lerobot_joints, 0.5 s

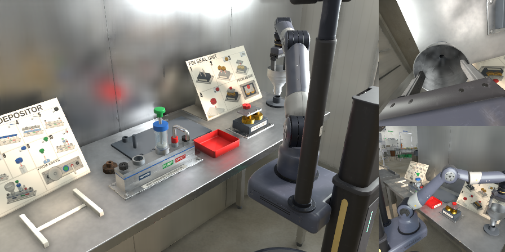R joints 47 51 33 -1 96 -46, 472 -441 1086, -1 -1 -100, 1 100 -1, 91. Torso joints 497. Base. Camera -517 1038 1647, 67 -59 -45, -67 -74 -2
{"j1.pos": 46.8, "j2.pos": 51.2, "j3.pos": 32.7, "j4.pos": -0.6, "j5.pos": 96.2, "j6.pos": -46.4, "grip.pos": 83, "t1.pos": 497.0, "forward.pos": 0.0, "left.pos": 0.0, "turn_left.pos": 0.0}

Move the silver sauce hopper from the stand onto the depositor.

{"j1.pos": 41.2, "j2.pos": 36.7, "j3.pos": 48.5, "j4.pos": -0.6, "j5.pos": 94.8, "j6.pos": -40.9, "grip.pos": 85, "t1.pos": 497.1, "forward.pos": 0.0, "left.pos": 0.0, "turn_left.pos": 0.0}
